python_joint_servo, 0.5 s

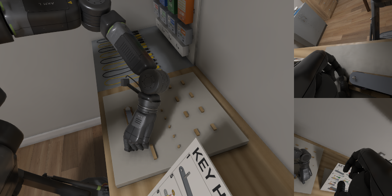R joints 134 7 -67 91 -82 113 -93, 299 46 563, 0 0 -100, 100 0 0, 11, tips 18 29 106, 17 65 108, 6 44 74, -10 40 66, -21 39 60. L joints 80 33 -110 86 124 -57 -91, 387 101 21, 0 0 -100, 57 82 0, 3, tips 18 -33 106, 18 -59 108, 7 -44 65, -10 -41 57, -22 -41 52. Torso joints 377. Base. Camera 472 -205 533, -8 71 -70, 99 -1 -12
right.servo_j([2.341, 0.124, -1.174, 1.594, -1.426, 1.979, -1.618])
right.gripper.move(0.011)
right.move_thumb(0.018, 0.029, 0.106)
right.move_index(0.017, 0.065, 0.108)
right.move_middle(0.006, 0.044, 0.074)
right.move_ring(-0.010, 0.040, 0.066)
right.move_little(-0.021, 0.039, 0.060)
left.servo_j([1.399, 0.584, -1.924, 1.499, 2.173, -1.001, -1.582])
left.gripper.move(0.003)
left.move_thumb(0.018, -0.033, 0.106)
left.move_index(0.018, -0.059, 0.108)
left.move_middle(0.007, -0.044, 0.065)
left.move_ring(-0.010, -0.041, 0.057)
left.move_little(-0.022, -0.041, 0.052)
torso.move(0.377)
base.move(0.000, 0.000, 0.000)

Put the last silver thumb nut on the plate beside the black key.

right.servo_j([2.342, 0.124, -1.174, 1.595, -1.426, 1.979, -1.617])
right.move_thumb(0.018, 0.028, 0.106)
right.move_middle(0.006, 0.044, 0.075)
right.move_ring(-0.010, 0.041, 0.066)
right.move_little(-0.020, 0.039, 0.060)
left.servo_j([1.442, 0.630, -1.915, 1.570, 2.169, -0.980, -1.489])
left.gripper.move(0.000)
left.move_thumb(0.018, -0.039, 0.104)
left.move_index(0.019, -0.054, 0.105)
left.move_middle(0.007, -0.045, 0.063)
left.move_ring(-0.010, -0.042, 0.056)
left.move_little(-0.021, -0.041, 0.051)
